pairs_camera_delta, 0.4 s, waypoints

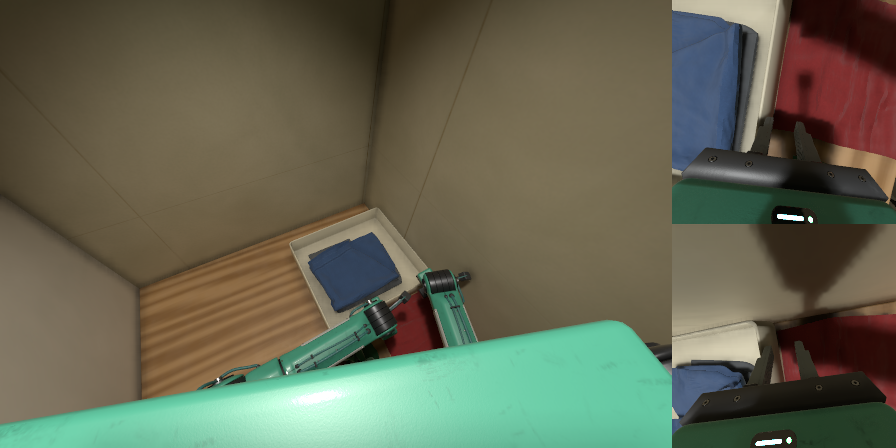R 323 231 883, 20 32 93, 44 81 -38, 32. L 150 304 827, 20 32 92, 45 81 -38, 32. Base. Head -9 52. Camera 905, 0 -62 -79

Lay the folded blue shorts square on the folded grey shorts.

R: position x=-12 y=-16 z=+13 rotation rx=+0.0 ry=-0.1 rz=+0.0 grip=+1 | L: position x=-12 y=-14 z=+12 | base forward=+0 left=+0 turn_left=+0.0 | head pan=+0.1 tilt=+0.2
